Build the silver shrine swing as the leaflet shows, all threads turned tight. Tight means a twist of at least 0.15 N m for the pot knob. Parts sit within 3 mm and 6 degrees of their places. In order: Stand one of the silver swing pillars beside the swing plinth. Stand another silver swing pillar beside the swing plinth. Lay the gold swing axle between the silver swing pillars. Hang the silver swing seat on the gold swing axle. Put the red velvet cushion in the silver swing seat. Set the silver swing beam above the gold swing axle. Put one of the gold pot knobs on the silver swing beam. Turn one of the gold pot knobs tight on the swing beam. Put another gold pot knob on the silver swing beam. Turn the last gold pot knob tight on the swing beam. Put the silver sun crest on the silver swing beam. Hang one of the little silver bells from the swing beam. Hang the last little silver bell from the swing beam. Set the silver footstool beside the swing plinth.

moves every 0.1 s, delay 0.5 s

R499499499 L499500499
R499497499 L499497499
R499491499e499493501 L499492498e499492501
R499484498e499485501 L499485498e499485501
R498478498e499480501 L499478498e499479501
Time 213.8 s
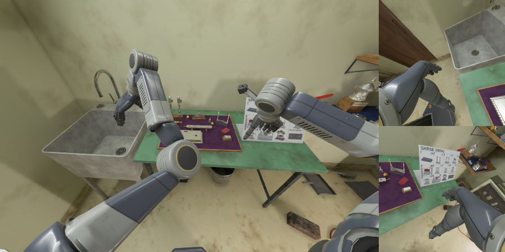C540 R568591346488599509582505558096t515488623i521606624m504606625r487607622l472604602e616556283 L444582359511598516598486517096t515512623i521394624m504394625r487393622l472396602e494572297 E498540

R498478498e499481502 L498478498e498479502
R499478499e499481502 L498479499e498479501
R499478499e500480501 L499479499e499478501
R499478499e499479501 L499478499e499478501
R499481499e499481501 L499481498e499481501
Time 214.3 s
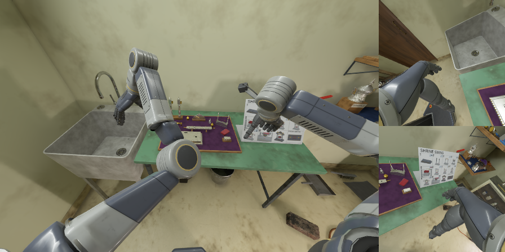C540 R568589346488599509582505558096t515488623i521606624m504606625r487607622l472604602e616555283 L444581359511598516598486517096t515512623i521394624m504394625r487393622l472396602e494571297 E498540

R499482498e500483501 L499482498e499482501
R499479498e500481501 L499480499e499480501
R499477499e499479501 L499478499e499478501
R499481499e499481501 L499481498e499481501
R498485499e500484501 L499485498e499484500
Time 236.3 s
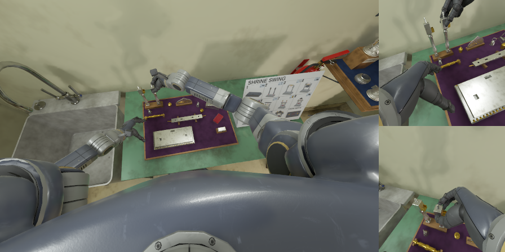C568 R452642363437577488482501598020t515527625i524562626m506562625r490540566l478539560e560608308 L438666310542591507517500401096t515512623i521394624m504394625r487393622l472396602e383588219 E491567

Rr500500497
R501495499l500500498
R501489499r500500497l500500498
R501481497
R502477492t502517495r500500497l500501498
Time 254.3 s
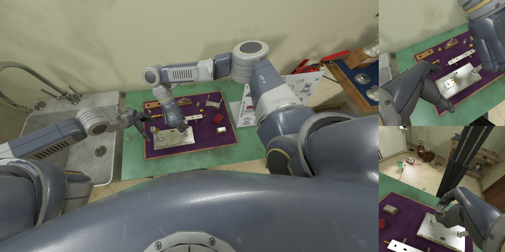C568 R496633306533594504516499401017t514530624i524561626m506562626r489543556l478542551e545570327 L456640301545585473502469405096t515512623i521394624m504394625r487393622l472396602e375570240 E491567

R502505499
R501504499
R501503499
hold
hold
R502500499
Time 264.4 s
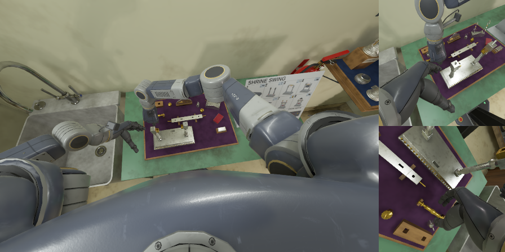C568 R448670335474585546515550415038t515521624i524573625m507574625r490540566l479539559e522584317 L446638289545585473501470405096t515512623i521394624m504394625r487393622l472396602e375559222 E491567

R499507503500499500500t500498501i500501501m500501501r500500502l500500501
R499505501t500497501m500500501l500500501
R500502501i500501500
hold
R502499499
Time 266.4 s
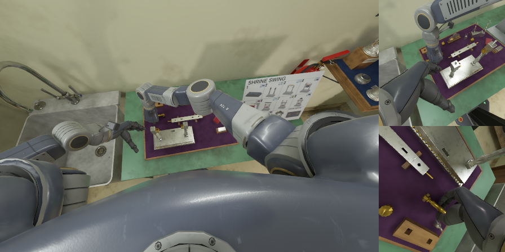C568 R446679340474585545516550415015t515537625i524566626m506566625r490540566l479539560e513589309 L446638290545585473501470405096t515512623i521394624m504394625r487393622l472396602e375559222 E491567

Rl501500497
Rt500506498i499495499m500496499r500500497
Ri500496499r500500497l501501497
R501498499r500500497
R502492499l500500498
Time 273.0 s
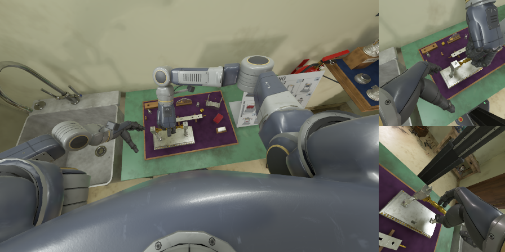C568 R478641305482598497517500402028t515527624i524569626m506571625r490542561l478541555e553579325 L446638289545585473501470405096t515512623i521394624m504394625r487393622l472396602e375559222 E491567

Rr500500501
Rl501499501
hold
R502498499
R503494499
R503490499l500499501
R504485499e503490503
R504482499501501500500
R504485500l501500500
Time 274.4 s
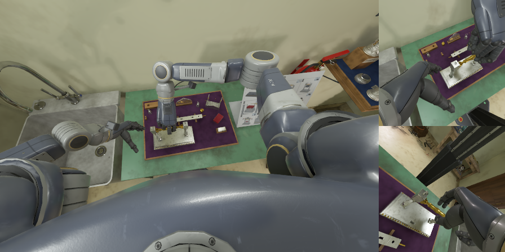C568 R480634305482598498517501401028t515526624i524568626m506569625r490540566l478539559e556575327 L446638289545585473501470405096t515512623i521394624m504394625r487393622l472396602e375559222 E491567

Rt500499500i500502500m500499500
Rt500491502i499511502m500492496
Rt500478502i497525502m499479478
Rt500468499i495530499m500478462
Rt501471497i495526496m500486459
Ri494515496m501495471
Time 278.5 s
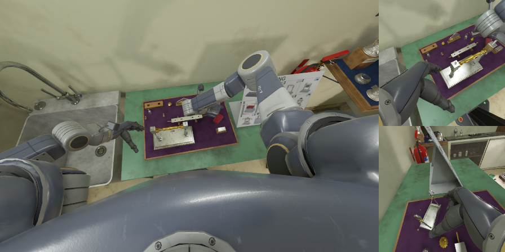C568 R538669353516577562597501475069t515489623i516603625m506544575r490540566l479539560e555578326 L446638289545585473501470405096t515512623i521394624m504394625r487393622l472396602e375559222 E491567

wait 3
R501505502
R502511504500499500500
R502514505
R502516505e500516494
R502516505e502517493
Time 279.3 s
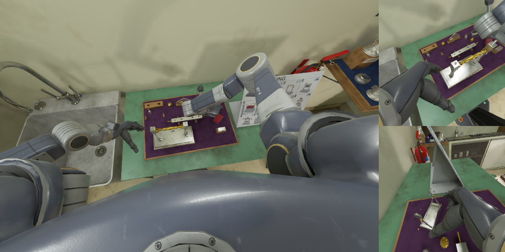C568 R538670353516577562597500475069t515489623i516603625m506544575r490540566l479539560e554579326 L446638289545585473501470405096t515512623i521394624m504394625r487393622l472396602e375559222 E491567

R502515505500499501500e501514494
R501511504
R502507502
R501505501
R501504500i499501499
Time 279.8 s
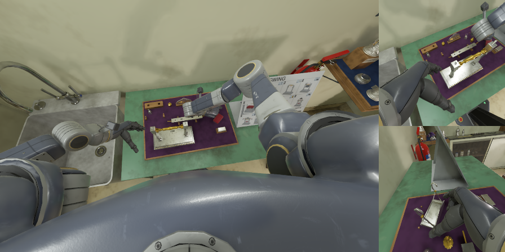C568 R539678356516577562597500476069t515489623i516603625m506544575r490540566l479539560e554586323 L446638289545585473501470405096t515512623i521394624m504394625r487393622l472396602e375559222 E491567

hold
hold
R500500500
hold
Rt500509502i500496501
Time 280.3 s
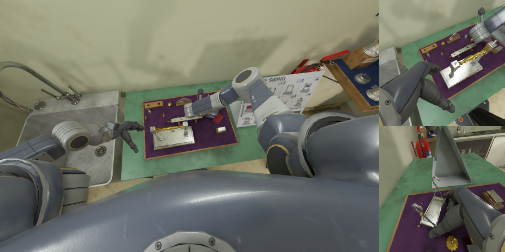C568 R539682358515577563597501477070t515489623i516604624m506544575r490540566l479539560e553589322 L446638290545585473501470405096t515512623i521394624m504394625r487393622l472396602e375559222 E491567

Rt500520504i500484504m500500497r500500498l500500498
Rt500531504i500473504r500500497l501500497
Rt501534503i501469503m500500497
Rt501532502i500472502m500500497r500500497l501501497
Rt500518498i501481500m500500497r500500497
R499499501t500516496i502477498m500500497l500500498
R499493500t501523490i503467490m501500497r500500497l500500498
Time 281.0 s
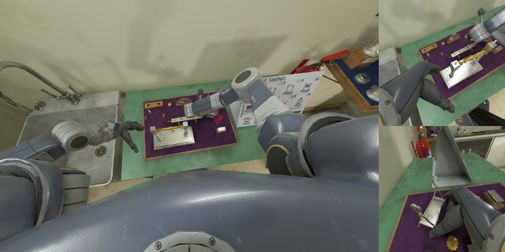C568 R539682358515577563597500477066t515491624i516601625m506544573r490540565l478539559e553589322 L446638290545585473501470405096t515512623i521394624m504394625r487393622l472396602e375559222 E491567

R499485499500499501500m501500497l500500498
R500476494499497503500t503516493i504469490m500500497r500501497l500501498
R501470487498496505500t505522493i505463488m500500497r500501497l500501498
R501468476498495506500t505517496i504473492m500500497l500501498
R500469466498494506500t502505500i499490498m500501498r500501499
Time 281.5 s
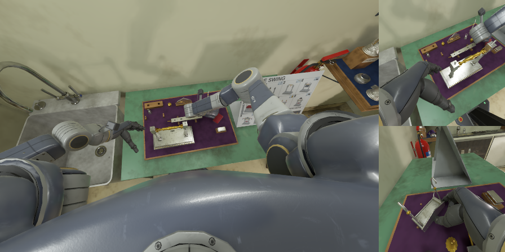C568 R539682357515577562597500476018t515529625i515581628m506544569r490540561l479540555e553588322 L445638290545585473501470405096t515512623i521394624m504394625r487393622l472396602e374559222 E491567

R499476457500494506500t502504499i498493498m500501500r500502500
R496485452503495504500t501490504i496509503m500500511r500499509l501498508
R494494459503496502500t501494504i498504503
R496499480
Rt500501502i500498501
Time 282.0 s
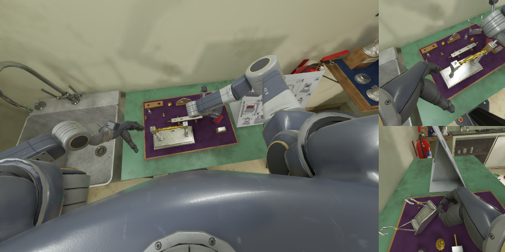C568 R539668348505580560598507483000t514545620i520553622m507544564r490541557l478541552e566577325 L446638290545585473501469405096t515512623i521394624m504394625r487393622l472396602e375559222 E491567

Rt500504501i500495500
Rt500505500i501494500
Ri501494500
Rt501506498i501494498
R501499498500502501500t500498500i500503500
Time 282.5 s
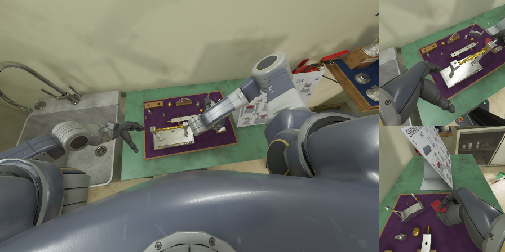C568 R537662331496578562599512490000t515538624i516558626m507544574r490540566l479539559e566578325 L445638290545585473501470405096t515512623i521394624m504394625r487393622l472396602e375559222 E491567

R500498498501504502500t500474503i498526503
R500496498501507504500t500454500i497542501
R500495497502510507500t501453498i499548498
R500494497503513508500
R499494496503515509500t500486497
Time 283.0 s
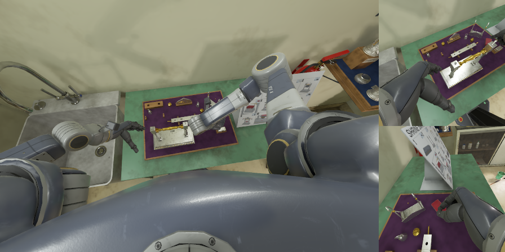C568 R537663331497579562599512490000t515541625i517552626m507544574r490540566l479539560e567578325 L446638290545585473501470405096t515512623i521394624m504394625r487393622l472396602e375559222 E491567

R499494496502515509500i500507498
R499493496502515509500
R499493497503515509500
R499494497503515509500
R499494497503516509500
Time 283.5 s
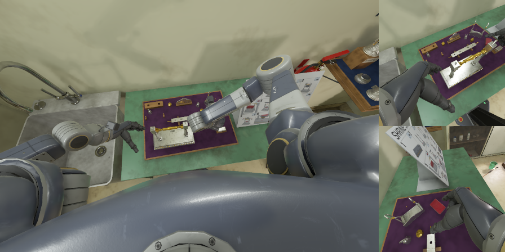C568 R536660330500576565593524472065t515492624i515600626m507544574r490540566l479539560e571580323 L445638290545585473501470405096t515512623i521394624m504394625r487393622l472396602e375559222 E491567

R499494497504516509500
R499495497504515509500
R499495497503515509500
R499495497503515509500
R499495498504515509500
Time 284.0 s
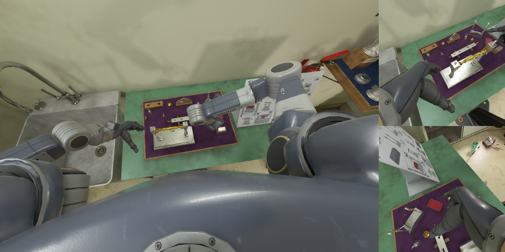C568 R536657329506574567576540449070t515489623i515604624m507544574r490540566l479539560e578582320 L446638290545585473501470405096t515512623i521394624m504394625r487393622l472396602e375559222 E491567

R498495499504515509500
R498495498504515509500
R499495498504516508500
R499496499504516508500
R499496499504515509500
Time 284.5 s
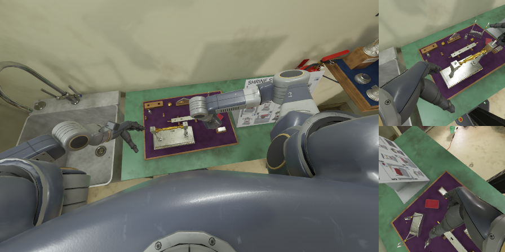C568 R535654327515571569549555433070t515489623i515604624m507544574r490540566l479539560e584586315 L445638290545585473501470405096t515512623i521394624m504394625r487393622l472396602e375559222 E491567

R499496499504515509500
R499496500504515509500
R499497500505515508500
R499497500505515508500
R499497500504515509500
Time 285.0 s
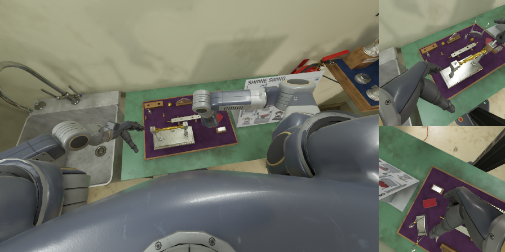C568 R534651327524569568517566427070t515489623i515604624m507544574r490540566l479539560e589590310 L445638290545585473501470405096t515512623i521394624m504394625r487393622l472396602e375559222 E491567

R499498501505515509500
R499498501505515508500
R499498501505515508500
R499499502505515509500
R499499503505515509500
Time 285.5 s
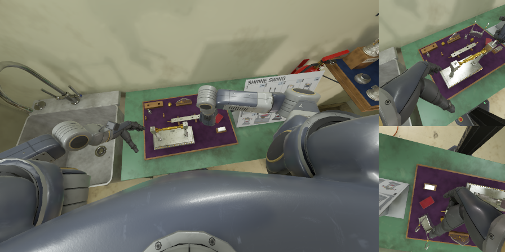C568 R534649328532568565485572432070t515489623i515604624m507544574r490540566l479539560e593594304 L445638290545585473501470405096t515512623i521394624m504394625r487393622l472396602e375559222 E491567

R500499502505515508500
R500500503505515508500
R499500503505515509500
R499501504506515509500
R500502504506515508500
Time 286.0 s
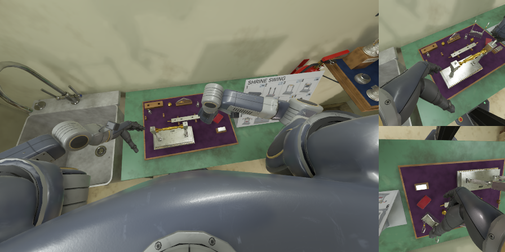C568 R533649329540569561454572448070t515489623i515604624m507544574r490540566l479539560e596599297 L445638290545585473501470405096t515512623i521394624m504394625r487393622l472396602e375559222 E491567

R499502504505515508500
R499502505506515509500
R500503506506515509500
R500503506506514509500
R500504507506514509500
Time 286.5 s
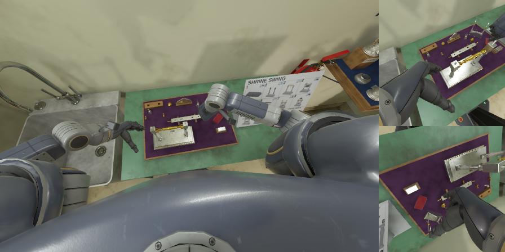C568 R532649331546570555431567472070t515489623i515604624m507544574r490540566l479539560e597605289 L445638290545585473501470405096t515512623i521394624m504394625r487393622l472396602e375559222 E491567

R500505508506514509500
R500506509507514509500
R500507509507514509500
R500509509506514509500
R501509511507514510500
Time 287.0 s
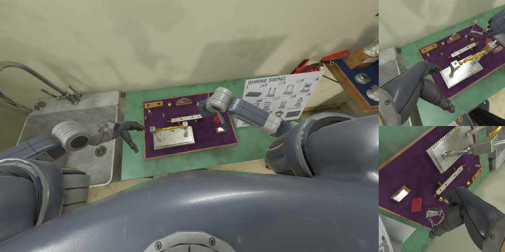C568 R532651334549573549417555501070t515489623i515604624m507544574r490540566l479539560e597611279 L445638290545585473501470405096t515512623i521394624m504394625r487393622l472396602e375559222 E491567

R501510512507513510500
R501512513507513510500
R501513515507513511500
R501515516507512511500
R501516517507512511500
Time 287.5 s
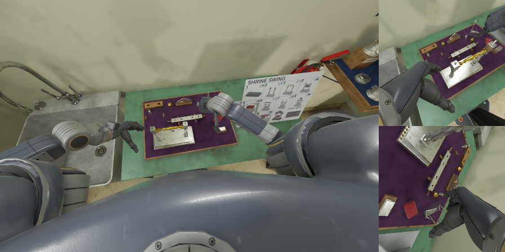C568 R532655340548576544413538531070t515489623i515604624m507544574r490540566l479539560e594617269 L445638290545585473501470405096t515512623i521394624m504394625r487393622l472396602e375559222 E491567

R501517517507511511500
R501516516506509509500
R502514513505506507500
R502510509504504506500
R501506506502503504500
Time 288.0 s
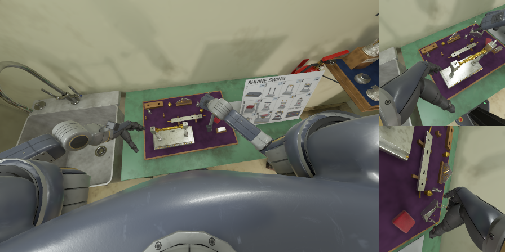C568 R532663349543579543418515556070t515489623i515604624m507544574r490540566l479539560e587622260 L445638290545585473501470405096t515512623i521394624m504394625r487393622l472396602e375559222 E491567

R501504504501502502500
R501502502501501501500
R501501500501500501500
hold
hold
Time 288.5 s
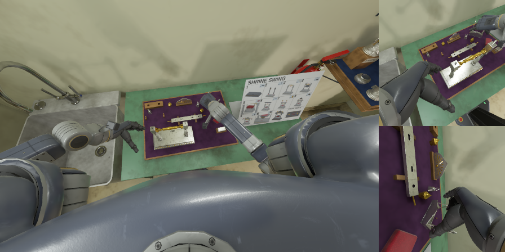C568 R532671356537582544426498567070t515489623i515604624m507544574r490540566l479539560e581625257 L445638290545585473501470405096t515512623i521394624m504394625r487393622l472396602e375559222 E491567

R503504502
R506508504
R507512506
R508513507
R507512506
